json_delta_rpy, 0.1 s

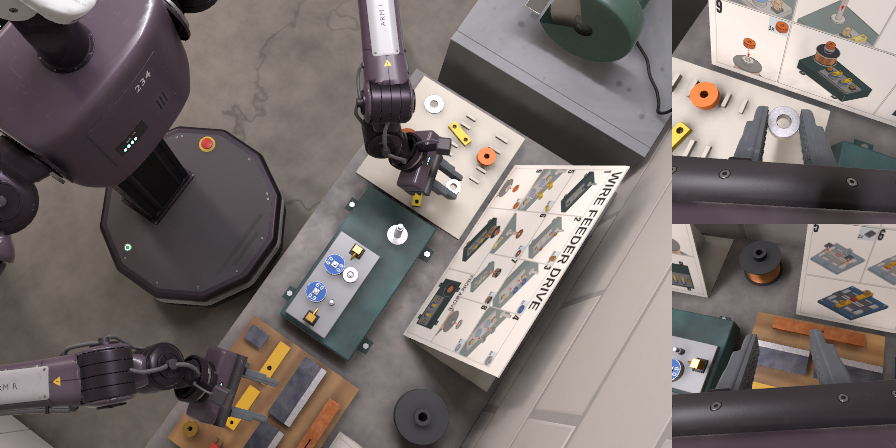R 542 -250 219, 69 21 -70, 30 -95 0, 47. L 597 266 102, 69 19 -70, 27 -96 1, 28. Base. Camera 633 -167 1401, -13 18 -97, 82 57 0

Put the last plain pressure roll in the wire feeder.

{"left": {"position": {"x": -4.0, "y": -18.9, "z": 14.5}, "rotation": {"roll": 0.0, "pitch": 0.0, "yaw": -1.8}, "grip": 0.15}}
